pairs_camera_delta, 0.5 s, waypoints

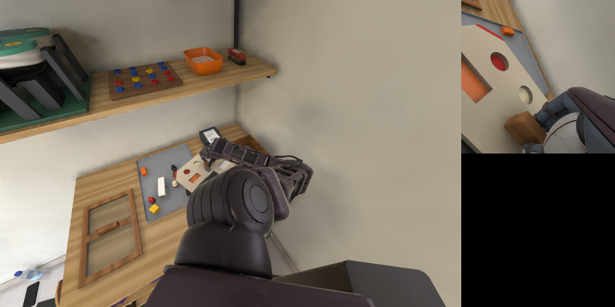R -102 41 740, 12 53 84, -80 -45 40, 11, tips 13 27 104, 20 50 105, 5 50 106, -9 36 47, -18 35 42. Base. Head -83 49. Camera 754, 0 -66 -75

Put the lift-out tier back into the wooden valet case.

position x=+135 y=-66 z=+80 rotation rx=+0.1 ry=+14.7 rz=+16.3 grip=-11 thumb thumb_x=+2 thumb_y=+18 thumb_z=-6 index index_x=-1 index_y=-10 index_z=-4 middle middle_x=-1 middle_y=-9 middle_z=-4 ring ring_x=+0 ring_y=-1 ring_z=+1 little little_x=+0 little_y=+0 little_z=+0 | base forward=+0 left=+0 turn_left=+0.0
